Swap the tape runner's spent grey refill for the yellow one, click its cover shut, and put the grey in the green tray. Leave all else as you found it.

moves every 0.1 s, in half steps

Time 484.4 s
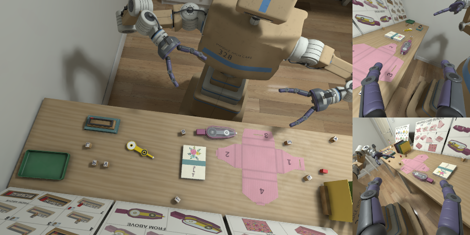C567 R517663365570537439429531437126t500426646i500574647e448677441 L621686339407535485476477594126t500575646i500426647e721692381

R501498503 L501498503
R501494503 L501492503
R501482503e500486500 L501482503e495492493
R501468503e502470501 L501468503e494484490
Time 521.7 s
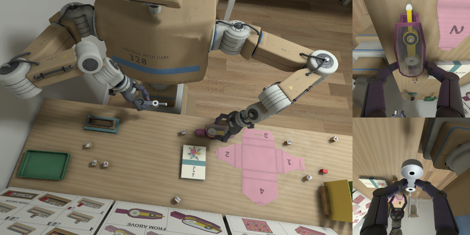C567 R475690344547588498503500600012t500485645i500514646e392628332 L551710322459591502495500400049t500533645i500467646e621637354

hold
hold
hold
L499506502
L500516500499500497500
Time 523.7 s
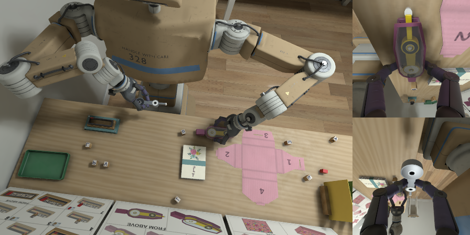C567 R475690344547588498503500600012t500485645i500514646e392628332 L552717321460592502495500400049t500532645i500467645e620640353

Lt500471491i500542484
Lt500471490i500543483
hold
L500506504
L500496504
L498490504t500470490i500544482
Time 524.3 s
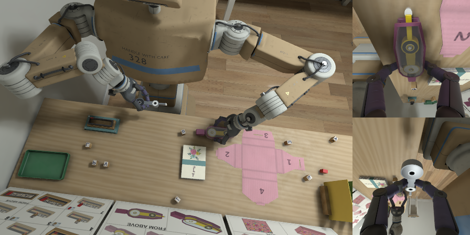C567 R475690344547588498503500600012t500485645i500514646e392628332 L552716321460592502495500400049t500532645i500467646e620640353

L498486504
hold
hold
hold
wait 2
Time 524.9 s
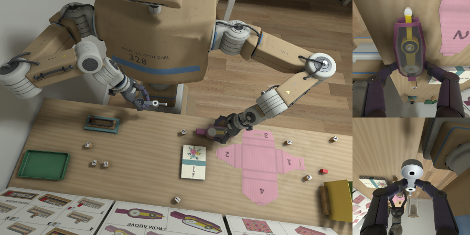C567 R475689344547588498503500600012t500485645i500514646e392628332 L552715321460592502495500400049t500532645i500467646e620639353

R486498488500514500500e483488507 L499500502t500485496i500524494
R474500473500528500500e472476515 L499504502t500499500i500501500
R465500463500536500500 Lt500502500i500498500
R464498461500538500500 Lt500504500i500496500
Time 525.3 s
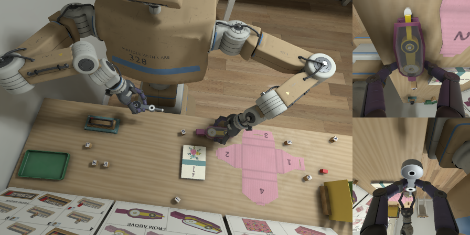C567 R471690339546589491520500598012t500485645i500514646e387625334 L552716321460592502495500400053t500534645i500465646e620639353

R465498459500540500500 Lt500510500i500491500
R463500458500540500500 L499494502t500513500i500488500
R463500458499540502500e485478512 L499478502t500509500i500492500
R465500459499540502500e487472511 L498458504
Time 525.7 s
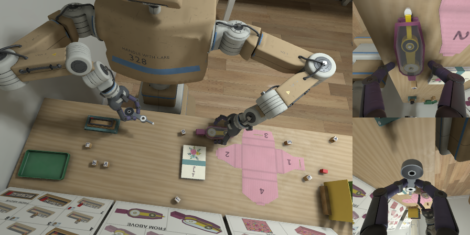C567 R464690329541589479547500588012t500485645i500514646e383623336 L552715321460592502495500400075t500546645i500455646e620639353

R465498459498540499500e490484511 L503438504
R465500459498540499500e492490507 L511432501t500500501
R465500459500538500500e500478509 L531438501
R465498459499538502500e501474507 L549454501
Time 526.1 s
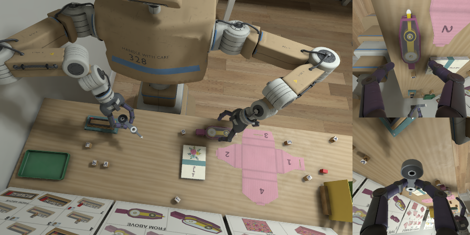C567 R456691319534589468570499572012t500485645i500514646e381619338 L555702321460592501496500400076t500547646i500454646e622635356

R465498459499540502500e505484503 L553476503
R465500459500542500500e508482502 L544492503
R465500459500540500500e510478503 L524498501
R462498460500540500500e510480503
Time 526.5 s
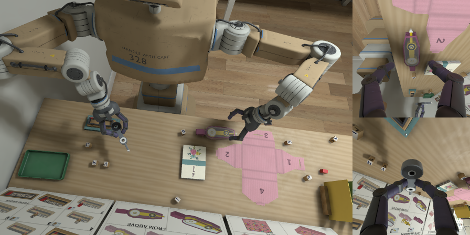C567 R449691310523589460587500548012t500485645i500514646e383614340 L564699321460592502496500400076t500547646i500454646e624635362

R462500464500540500500e512488499
R461502466497540501500e513480500
R460502468497538501500e516482499 L498498504500500500500
R461502470500540500500e514486499
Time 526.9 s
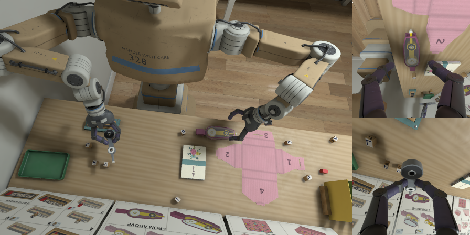C567 R442691303512589455597500525012t500485645i500514646e385611340 L564699321460592502495500400076t500547646i500454646e624635362

R458502473500540500500e519486499
R457504475500540500500e519486499
R456504477500540500500e515492497
R454506480500540500500e517492498
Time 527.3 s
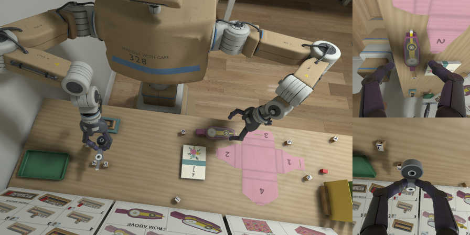C567 R432693296497589454600500493012t500485645i500514646e388608340 L564700321460592502495500400076t500547646i500454646e624636362

R453506482499540502500e517488498
R452506484499540502500e514494496
R450508487500540500500e510504494
R448510491500540500500
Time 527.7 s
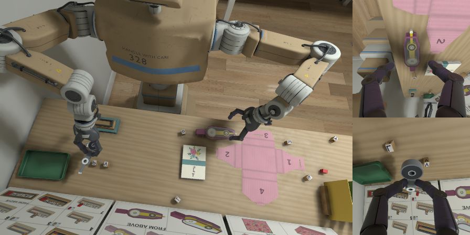C567 R422695292484589457593500464012t500485645i500514646e390607339 L564700321460592502495500400076t500547646i500454646e624636362

R447510493500538500500e507506495
R449510493500538500500e511496497
R446508494499540502500e511496497
R445510498499542502500
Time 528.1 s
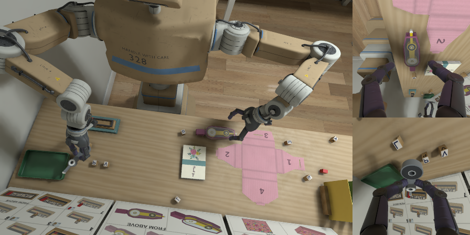C567 R411697290472589464580500439012t500485645i500514646e392607339 L564699321460592502495500400076t500547646i500454646e624636362

R445512498500540500500
R443512497500540500500
R445510498498538499500
R444512500500540500500
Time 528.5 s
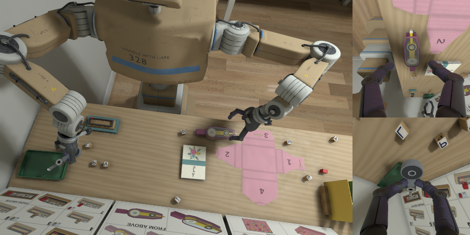C567 R399700289463589473559500419012t500485645i500514646e391610337 L564700321460592502495500400076t500547646i500454646e624636362

R444512500500540500500
R447512497499538502500
R455516499499530502500
R469522499500520500500
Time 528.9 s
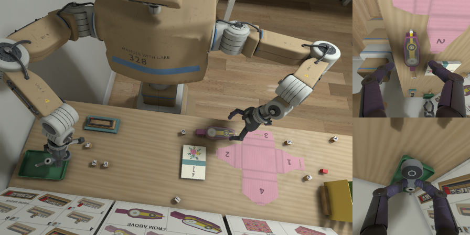C567 R389703289457589484536500407012t500485645i500514646e390615336 L564700321460592502495500400076t500547646i500454646e624636362

R481516501498512499500
hold
hold
hold
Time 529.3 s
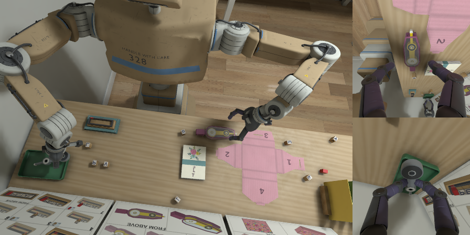C567 R386706289456589486530500405012t500485645i500514646e390617335 L564700321460592502495500400076t500547646i500454646e624636362

hold
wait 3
R496498503
hold
hold
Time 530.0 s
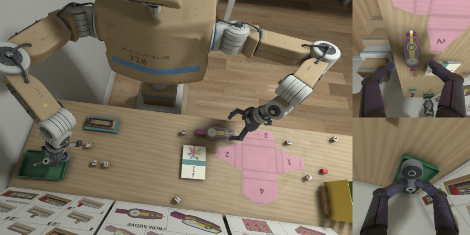C567 R386706289456589486531500405012t500485645i500514646e390617335 L564700321460592502495500400076t500547646i500454646e624636362

hold
R480504496
R460512490
R447520485e489516499
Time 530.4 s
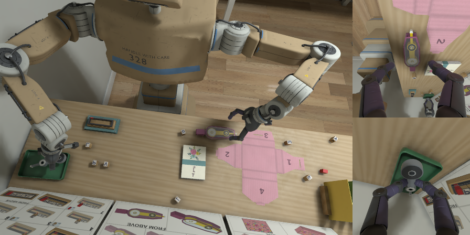C567 R381708287456589486531500405012t500485645i500514646e388618336 L564700321460592502495500400076t500547646i500454646e624636362

R447522485
R464526490500500500500
R483530498
R495528502
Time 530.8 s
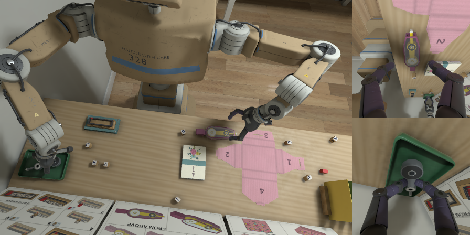C567 R375714285456589486530500405012t500485645i500514646e386622335 L564700321460592502495500400076t500547646i500454646e624636362

R498518504t500510496i500484493
R501510503t500503499i500494498
Rt500499500i500501500
Rt500497500i500503500
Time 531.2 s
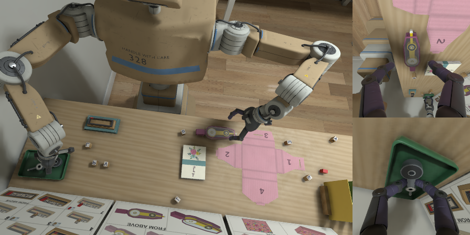C567 R375716285456589486530500405016t500483646i500516646e386624335 L564700321460592502495500400076t500547646i500454646e624636362

Rt500495500i500505500
Rt500494500i500506500
Rt500496500
hold
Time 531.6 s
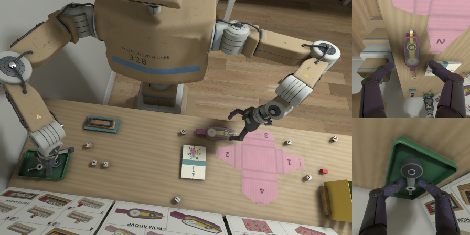C567 R375716285456589486530500405027t500478646i500522646e386624335 L564700321460592502495500400076t500547646i500454646e624636362

R498498504
hold
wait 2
R499474502
R500448504
